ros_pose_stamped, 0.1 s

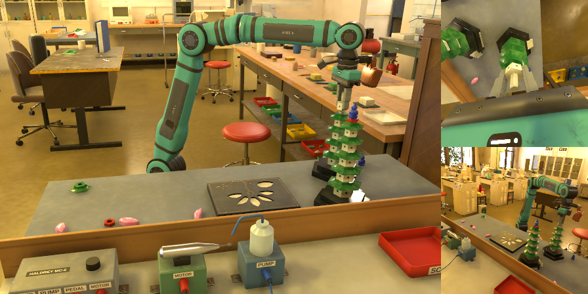R 385 642 261, 0 0 -100, -99 -16 0, 31. Camera 1660 184 619, -93 3 -37, 4 100 0
pose: {position: {x: 0.3852, y: 0.6420, z: 0.2612}, orientation: {x: 0.762, y: -0.647, z: -0.002, w: 0.002}}
gripper: {position: 0.0314}

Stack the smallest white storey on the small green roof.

pose: {position: {x: 0.3846, y: 0.6416, z: 0.2542}, orientation: {x: 0.763, y: -0.647, z: -0.002, w: -0.001}}
gripper: {position: 0.0211}
